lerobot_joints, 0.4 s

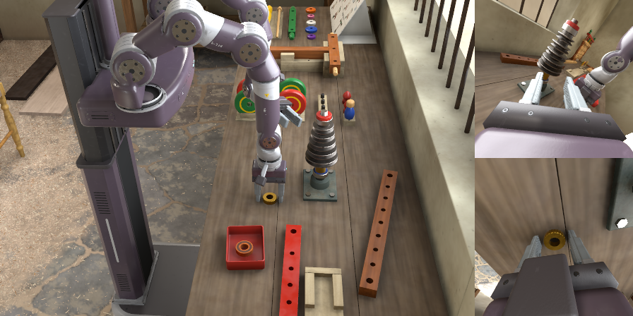R joints -8 56 46 75 3 2 -83, 383 -141 815, 0 0 -100, 100 -3 0, 56. L joints 10 65 57 66 -65 -90 -170, 443 52 954, 58 -82 -5, -77 -56 30, 42. Torso joints 863. Base. Camera 447 -1319 1869, -10 79 -61, 99 9 -5
{"right_j1.pos": -8.4, "right_j2.pos": 55.9, "right_j3.pos": 46.3, "right_j4.pos": 75.4, "right_j5.pos": 2.8, "right_j6.pos": 2.3, "right_j7.pos": -82.7, "right_grip.pos": 60, "left_j1.pos": 10.1, "left_j2.pos": 65.1, "left_j3.pos": 57.0, "left_j4.pos": 65.8, "left_j5.pos": -64.8, "left_j6.pos": -90.4, "left_j7.pos": -169.7, "left_grip.pos": 45, "t1.pos": 863.4, "forward.pos": 0.0, "left.pos": 0.0, "turn_left.pos": 0.0}

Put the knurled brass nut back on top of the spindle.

{"right_j1.pos": -8.5, "right_j2.pos": 55.8, "right_j3.pos": 46.2, "right_j4.pos": 75.6, "right_j5.pos": 2.6, "right_j6.pos": 2.4, "right_j7.pos": -82.5, "right_grip.pos": 19, "left_j1.pos": 10.2, "left_j2.pos": 65.2, "left_j3.pos": 57.0, "left_j4.pos": 65.8, "left_j5.pos": -64.8, "left_j6.pos": -90.4, "left_j7.pos": -169.7, "left_grip.pos": 45, "t1.pos": 863.4, "forward.pos": -0.1, "left.pos": 0.0, "turn_left.pos": 0.0}
